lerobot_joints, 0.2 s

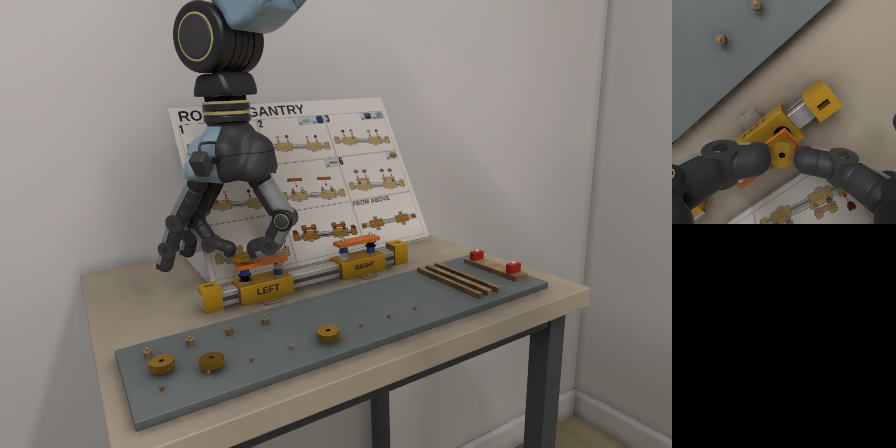R joints 26 65 6 60 -7 55 -16, 865 -338 69, 0 0 -100, 100 -5 0, 17, tips 0 -22 158, 30 99 175, 0 18 160, -30 99 175. Torso joints 620. Camera 618 261 272, 18 -95 -26, -98 -17 -5
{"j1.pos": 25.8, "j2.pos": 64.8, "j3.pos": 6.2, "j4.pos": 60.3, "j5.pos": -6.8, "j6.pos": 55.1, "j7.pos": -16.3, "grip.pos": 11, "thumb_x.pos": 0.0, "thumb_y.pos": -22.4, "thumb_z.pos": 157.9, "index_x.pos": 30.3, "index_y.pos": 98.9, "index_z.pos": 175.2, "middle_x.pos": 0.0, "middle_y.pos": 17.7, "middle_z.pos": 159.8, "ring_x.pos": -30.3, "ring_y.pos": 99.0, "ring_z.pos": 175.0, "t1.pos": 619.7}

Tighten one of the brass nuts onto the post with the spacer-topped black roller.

{"j1.pos": 25.8, "j2.pos": 65.0, "j3.pos": 6.2, "j4.pos": 59.8, "j5.pos": -6.8, "j6.pos": 55.4, "j7.pos": -16.6, "grip.pos": 1, "thumb_x.pos": 0.0, "thumb_y.pos": -16.7, "thumb_z.pos": 155.0, "index_x.pos": 30.3, "index_y.pos": 98.8, "index_z.pos": 175.3, "middle_x.pos": 0.0, "middle_y.pos": 10.6, "middle_z.pos": 156.2, "ring_x.pos": -30.3, "ring_y.pos": 98.8, "ring_z.pos": 175.2, "t1.pos": 619.7}
